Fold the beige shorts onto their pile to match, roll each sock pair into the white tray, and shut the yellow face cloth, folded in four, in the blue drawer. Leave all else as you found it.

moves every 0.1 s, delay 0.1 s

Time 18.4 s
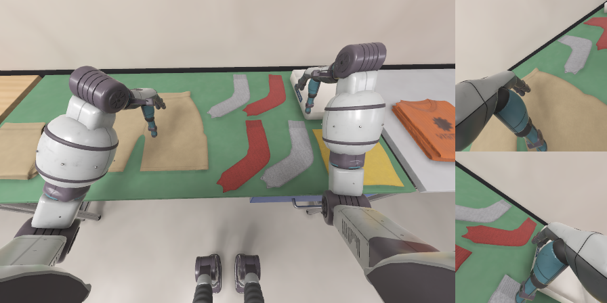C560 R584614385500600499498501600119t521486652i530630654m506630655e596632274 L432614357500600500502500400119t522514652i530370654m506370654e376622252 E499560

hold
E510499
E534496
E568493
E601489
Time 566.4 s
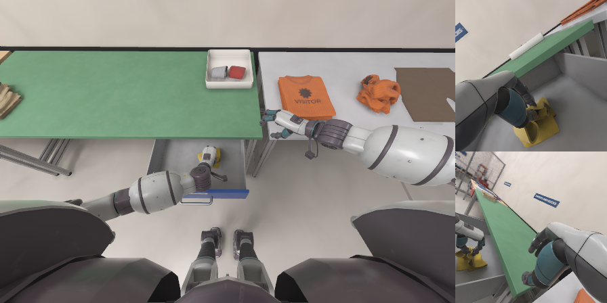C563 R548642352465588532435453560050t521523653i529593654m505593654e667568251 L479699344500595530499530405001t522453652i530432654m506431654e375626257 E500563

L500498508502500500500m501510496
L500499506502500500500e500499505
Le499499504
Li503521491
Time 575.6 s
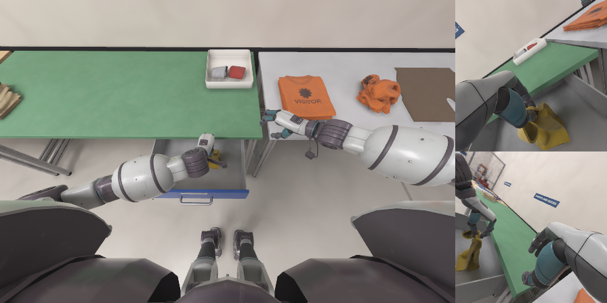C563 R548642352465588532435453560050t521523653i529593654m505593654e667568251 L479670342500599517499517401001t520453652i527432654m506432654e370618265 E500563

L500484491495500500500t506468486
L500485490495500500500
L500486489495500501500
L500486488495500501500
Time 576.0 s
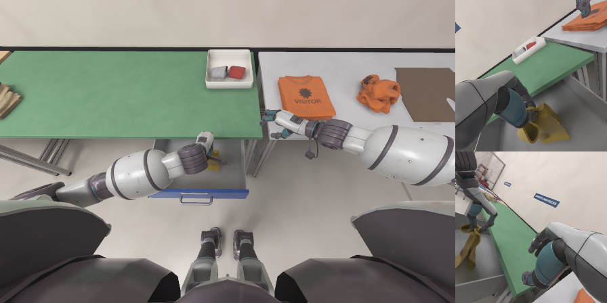C563 R548642352465588532435453560050t521523653i529593654m505593654e667568251 L479663337501599510499510401001t520453652i527432654m506432654e369616267 E500563

L500487487495500500500e498496506
L500488486495500500500e498496505
L500491485495500500500
L500492485495500500500
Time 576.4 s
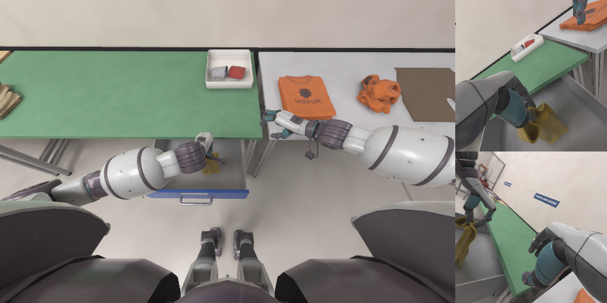C563 R548641351465588532435453560050t521523653i529593654m505593654e667568251 L479658331500600504499504400001t520453652i527432654m506432653e368615268 E500563

L500495485494500501500
L500496485495500501500
L500497486495500500500
L500498486495500500500
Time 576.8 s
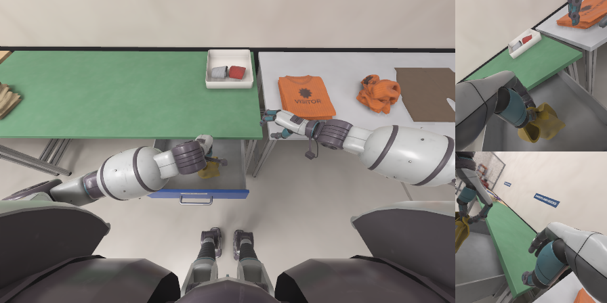C563 R548641352465588532435453560050t521523653i529593654m505593654e667568251 L479655325500600497499497400001t520453653i527432654m506433653e368615268 E500563

L500498487496500500500
L500499488496501500500
L499500489496500500500
L500499489497500500500e499498501
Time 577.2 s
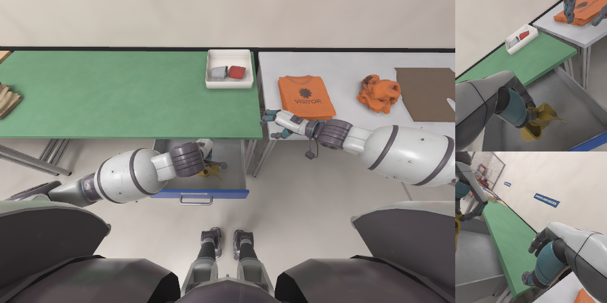C563 R548641352465588532435453560050t521523653i529593654m505593654e667568251 L479655319500600491499491400000t520453653i527432654m506433653e368616267 E500563

L500499489497500501500
L500499492t506467486
L500501495498500500500
hold
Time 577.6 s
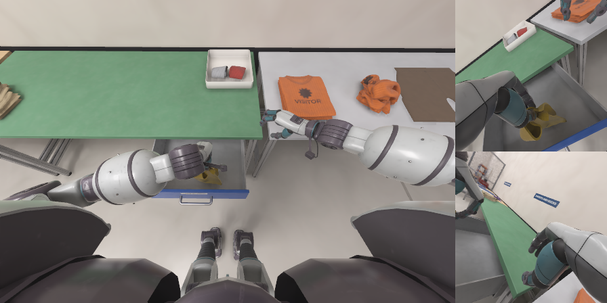C563 R548641352465588532435453560050t521523653i529593654m505593654e667568251 L479655315500599487499487401000t520453653i527433654m506433653e368615267 E500563

Lm500509496
hold
hold
Li502521491
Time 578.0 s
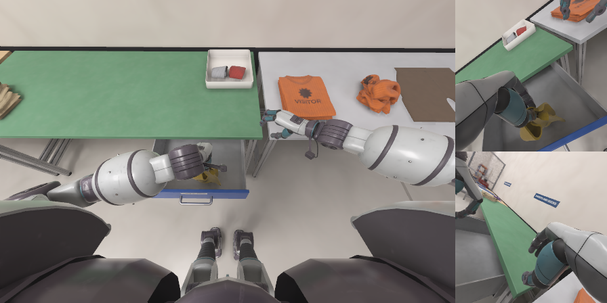C563 R548641352465588532435453560050t521523653i529593654m505593654e667568251 L479655314500599486499486401000t520453653i527432654m506433653e368615267 E500563

hold
hold
Lt502467485i491517492m501508496
Li490516493
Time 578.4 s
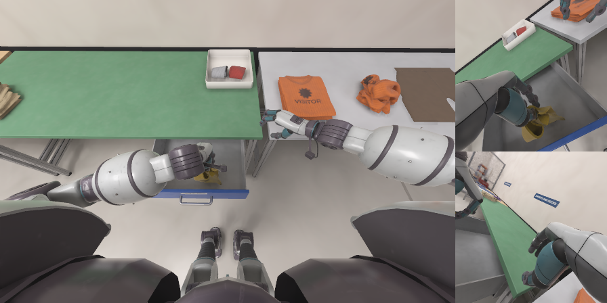C563 R548641352465588532435453560050t521523653i529593654m505593654e667568251 L479655314500599486499486401000t523452653i539436653m506435653e368615267 E500563

Li492518492
Li496520491
Lt505468486
hold
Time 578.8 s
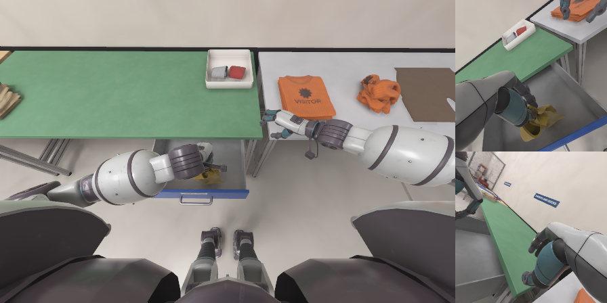C563 R548641352465588532435453560050t521523653i529593654m505593654e667568251 L479655314500599486499486401000t520451652i533434654m506435653e368615267 E500563

hold
hold
hold
hold
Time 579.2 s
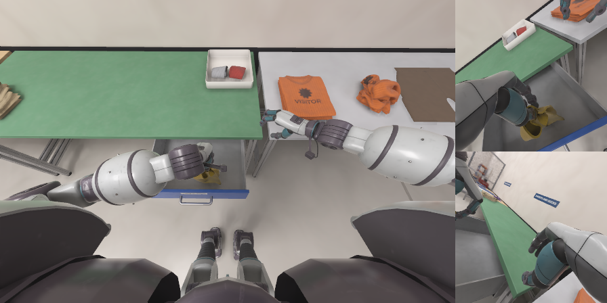C563 R548641352465588532435453560050t521523653i529593654m505593654e667568251 L479655314500599486499486401000t521451653i536434654m506435653e368615267 E500563

hold
hold
hold
hold
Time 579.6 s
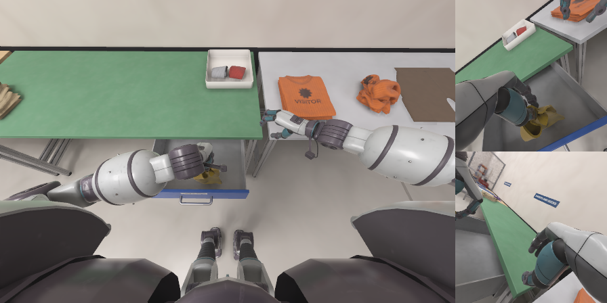C563 R548641352465588532435453560050t521523653i529593654m505593654e667568251 L479655314500599486499486401000t521451653i536434654m506435653e368615267 E500563

hold
hold
hold
hold
